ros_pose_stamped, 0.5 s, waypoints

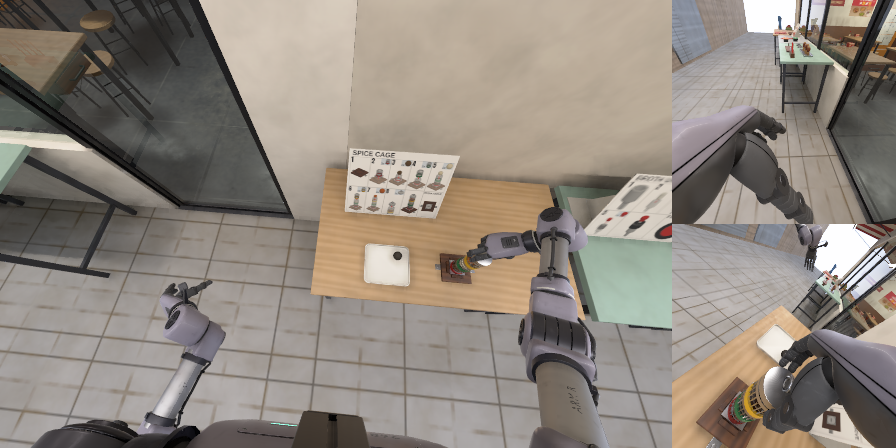R 440 -483 213, 1 0 -100, -10 99 0, 64, tips 15 8 124, 24 86 126, 5 86 125, -11 40 66, -27 38 60. L 258 476 228, 57 6 -82, 24 -97 10, 96, tips 15 12 123, 26 -105 124, 5 -106 125, -16 -106 122, -40 -102 103. Base. Camera 216 5 992, 36 3 -93, 9 -100 0
right_pose: {position: {x: 0.4398, y: -0.4825, z: 0.2129}, orientation: {x: -0.050, y: 0.999, z: -0.001, w: 0.003}}
right_gripper: {position: 0.0636}
right_thumb: {thumb_x: 0.0149, thumb_y: 0.0076, thumb_z: 0.1245}
right_index: {index_x: 0.0241, index_y: 0.0862, index_z: 0.1256}
right_middle: {middle_x: 0.0050, middle_y: 0.0862, middle_z: 0.1255}
right_ring: {ring_x: -0.0113, ring_y: 0.0401, ring_z: 0.0656}
right_little: {little_x: -0.0271, little_y: 0.0379, little_z: 0.0598}
left_pose: {position: {x: 0.2581, y: 0.4760, z: 0.2281}, orientation: {x: 0.945, y: 0.128, z: 0.302, w: 0.010}}
left_gripper: {position: 0.0960}
left_thumb: {thumb_x: 0.0150, thumb_y: 0.0120, thumb_z: 0.1231}
left_index: {index_x: 0.0259, index_y: -0.1054, index_z: 0.1244}
left_middle: {middle_x: 0.0050, middle_y: -0.1062, middle_z: 0.1253}
left_ring: {ring_x: -0.0161, ring_y: -0.1064, ring_z: 0.1217}
left_little: {little_x: -0.0397, little_y: -0.1020, little_z: 0.1032}
base: {forward: 0.0000, left: 0.0000, turn_left: 0.000}

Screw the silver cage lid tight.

right_pose: {position: {x: 0.4397, y: -0.4820, z: 0.2131}, orientation: {x: -0.049, y: 0.999, z: -0.001, w: 0.001}}
right_gripper: {position: 0.0529}
right_thumb: {thumb_x: 0.0148, thumb_y: 0.0126, thumb_z: 0.1245}
right_index: {index_x: 0.0240, index_y: 0.0811, index_z: 0.1256}
right_middle: {middle_x: 0.0050, middle_y: 0.0792, middle_z: 0.1255}
right_ring: {ring_x: -0.0115, ring_y: 0.0401, ring_z: 0.0657}
right_little: {little_x: -0.0272, little_y: 0.0379, little_z: 0.0594}
left_pose: {position: {x: 0.2582, y: 0.4762, z: 0.2284}, orientation: {x: 0.945, y: 0.128, z: 0.302, w: 0.010}}
